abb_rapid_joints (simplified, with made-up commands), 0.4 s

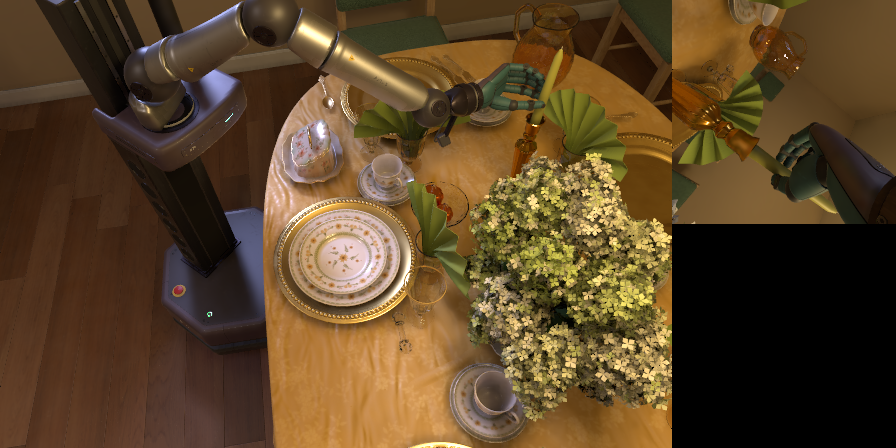R joints -21 60 7 64 -56 -39 -53, 753 429 325, 94 34 -6, -34 94 -7, 16, tips 15 30 125, 21 61 126, 5 60 125, -13 58 122, -28 58 109. Torso joints 727. Camera 940 -433 1080, -38 41 -83, 80 60 -7
MoveAbsJ [-21.3,60.1,7.2,64.2,-55.6,-38.8,-53.2], v10, fine, tool0;
g_MoveTo 16.2;
Set_thumb [15.0,29.6,124.8];
Set_index [21.2,61.2,125.6];
Set_middle [4.6,60.4,125.4];
Set_ring [-12.5,57.8,122.4];
Set_little [-27.8,58.2,109.3];
Set_torso [726.7];

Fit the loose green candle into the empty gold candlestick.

MoveAbsJ [-21.3,60.1,7.2,64.2,-55.6,-38.9,-53.3], v10, fine, tool0;
g_MoveTo 38.7;
Set_thumb [14.9,19.0,124.7];
Set_index [20.8,73.3,125.5];
Set_middle [4.6,73.1,125.2];
Set_ring [-12.6,71.2,121.8];
Set_little [-28.2,73.9,109.5];
